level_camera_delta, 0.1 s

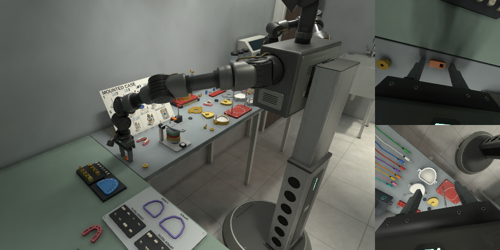R 528 504 1581, 0 100 0, 12 0 -99, 81. L -308 743 968, 0 100 0, -72 0 69, 58. Base. Camera 755, 0 50 87, 100 0 0

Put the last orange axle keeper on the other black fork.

R500500500 L500500500500500500461 B500500500
